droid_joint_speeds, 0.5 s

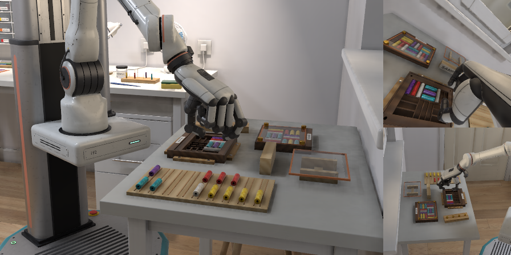R joints 6 5 118 25 31 -56, 615 19 44, 0 1 -100, 96 30 0, 27, tips 23 33 155, 23 100 156, 9 62 101, -14 57 90, -31 57 79. Torso joints 313. Base. Camera 1339 -787 377, -68 68 -27, 71 71 1

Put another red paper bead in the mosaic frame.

[-0.04, 0.06, -0.12, -1.04, -0.15, 1.66, 0.81, 0.000, 0.000, 0.000, 0.000, 0.000, 0.000, 0.000, -0.001, 0.003, 0.000, 0.000, 0.006, -0.002, 0.002, 0.004, 0.000, 0.000, 0.000, 0.000]
